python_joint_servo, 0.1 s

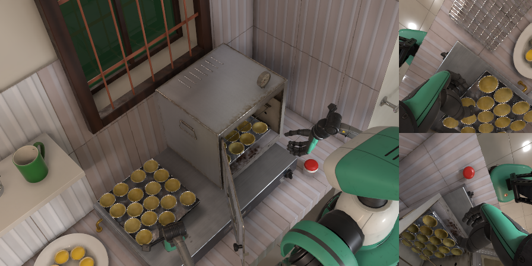R joints -10 43 1 127 -135 74 0, 441 -259 1071, 86 39 -34, -30 -15 -94, 37, tips 15 21 124, 21 73 125, 4 73 125, -12 73 122, -28 75 109. L joints 26 53 -37 90 -126 61 9, 548 338 981, 85 -20 -48, 47 -11 88, 46, tips 15 -16 124, 21 -78 125, 4 -78 125, -12 -79 122, -27 -80 109. Torso joints 445. Camera -191 694 2464, 50 -40 -76, -69 -72 -8
right.servo_j([-0.177, 0.748, 0.023, 2.218, -2.361, 1.300, -0.006])
right.gripper.move(0.037)
right.move_thumb(0.015, 0.021, 0.124)
right.move_index(0.021, 0.073, 0.125)
right.move_middle(0.004, 0.073, 0.125)
right.move_ring(-0.012, 0.073, 0.122)
right.move_little(-0.028, 0.075, 0.109)
left.servo_j([0.456, 0.929, -0.650, 1.566, -2.207, 1.063, 0.157])
left.gripper.move(0.046)
left.move_thumb(0.015, -0.016, 0.124)
left.move_index(0.021, -0.078, 0.125)
left.move_middle(0.004, -0.078, 0.125)
left.move_ring(-0.012, -0.079, 0.122)
left.move_little(-0.027, -0.080, 0.109)
torso.move(0.445)

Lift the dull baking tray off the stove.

right.move_thumb(0.015, 0.020, 0.124)
right.move_ring(-0.013, 0.074, 0.121)
left.servo_j([0.457, 0.900, -0.663, 1.517, -2.219, 1.033, 0.137])
left.gripper.move(0.047)
left.move_ring(-0.012, -0.078, 0.122)
